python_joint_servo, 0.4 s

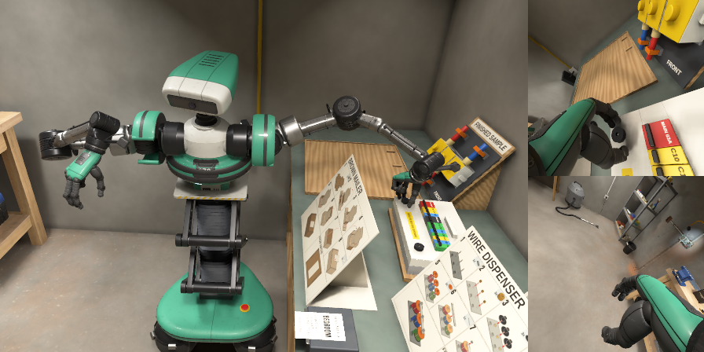R joints 89 76 -44 136 73 -114 80, 406 -294 207, 0 1 -100, 83 -56 0, 55, tips 15 12 124, 24 82 125, 6 82 125, -10 41 66, -21 39 60. L joints 27 116 -45 70 108 -108 151, 192 707 100, 2 -1 -100, 98 18 1, 40, tips 15 -19 124, 23 -74 126, 6 -74 125, -10 -40 66, -22 -40 59. Torso joints 188. Base. Camera 1343 206 826, -87 0 -49, -1 100 3
right.servo_j([1.553, 1.334, -0.766, 2.374, 1.280, -1.988, 1.404])
right.gripper.move(0.055)
right.move_thumb(0.015, 0.012, 0.124)
right.move_index(0.024, 0.082, 0.125)
right.move_middle(0.006, 0.082, 0.125)
right.move_ring(-0.010, 0.041, 0.066)
right.move_little(-0.021, 0.039, 0.060)
left.servo_j([0.464, 2.027, -0.780, 1.216, 1.877, -1.883, 2.635])
left.gripper.move(0.040)
left.move_thumb(0.015, -0.019, 0.124)
left.move_index(0.023, -0.074, 0.126)
left.move_middle(0.006, -0.074, 0.125)
left.move_ring(-0.010, -0.040, 0.066)
left.move_little(-0.022, -0.040, 0.059)
torso.move(0.188)
base.move(0.000, 0.000, 0.000)

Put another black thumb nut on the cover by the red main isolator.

right.servo_j([1.555, 1.327, -0.767, 2.372, 1.279, -1.994, 1.405])
right.move_index(0.024, 0.081, 0.125)
right.move_ring(-0.010, 0.041, 0.065)
left.servo_j([0.354, 2.044, -0.771, 1.182, 1.972, -1.838, 2.654])
left.move_ring(-0.010, -0.040, 0.065)
left.move_little(-0.021, -0.039, 0.059)
